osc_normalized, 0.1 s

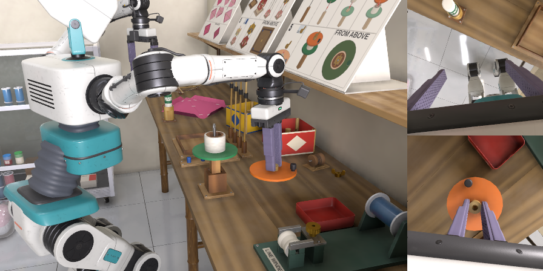R 262 -618 100, 1 -9 -100, -99 -13 0, 25. L 380 80 248, 0 0 -100, 0 -100 0, 128. Base. Camera -512 -1134 514, 66 67 -34, 70 -71 -2

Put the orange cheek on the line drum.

[-0.025, 0.035, 0.153, -0.007, -0.004, -0.173, 1.00, 0.000, 0.000, 0.000, 0.000, 0.000, 0.000, -1.00, 0.000, 0.000, 0.000]
